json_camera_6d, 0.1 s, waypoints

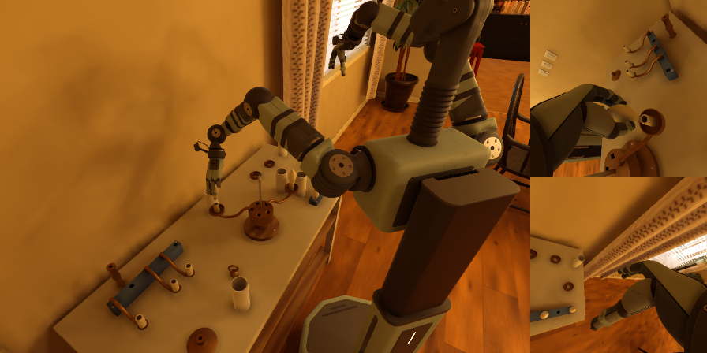R 274 -406 1052, 2 80 60, -25 -58 78, 81, tips 13 -11 103, 20 89 104, 5 90 105, -9 34 55. L -187 48 1021, 2 81 59, 7 -59 81, 25, tips 14 -20 104, 21 -58 106, 5 -57 105, -9 -36 47. Base. Camera 1642, -2 -80 -60
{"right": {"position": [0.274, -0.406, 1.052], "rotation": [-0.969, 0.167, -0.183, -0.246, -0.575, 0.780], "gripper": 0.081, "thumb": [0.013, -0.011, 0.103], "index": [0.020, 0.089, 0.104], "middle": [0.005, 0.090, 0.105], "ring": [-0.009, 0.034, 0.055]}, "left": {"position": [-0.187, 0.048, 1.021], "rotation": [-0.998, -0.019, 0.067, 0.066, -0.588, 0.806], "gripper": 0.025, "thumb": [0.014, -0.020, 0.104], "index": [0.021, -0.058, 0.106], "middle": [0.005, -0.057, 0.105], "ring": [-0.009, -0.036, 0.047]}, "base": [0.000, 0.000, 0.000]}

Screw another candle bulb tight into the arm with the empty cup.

{"right": {"position": [0.275, -0.406, 1.052], "rotation": [-0.969, 0.165, -0.184, -0.246, -0.575, 0.780], "gripper": 0.081, "thumb": [0.013, -0.010, 0.103], "index": [0.020, 0.089, 0.104], "middle": [0.006, 0.090, 0.105], "ring": [-0.009, 0.034, 0.056]}, "left": {"position": [-0.189, 0.051, 1.019], "rotation": [-0.999, -0.003, 0.043, 0.036, -0.588, 0.808], "gripper": 0.011, "thumb": [0.014, -0.037, 0.100], "index": [0.019, -0.048, 0.103], "middle": [0.005, -0.051, 0.102], "ring": [-0.009, -0.036, 0.047]}, "base": [0.000, 0.000, -0.001]}
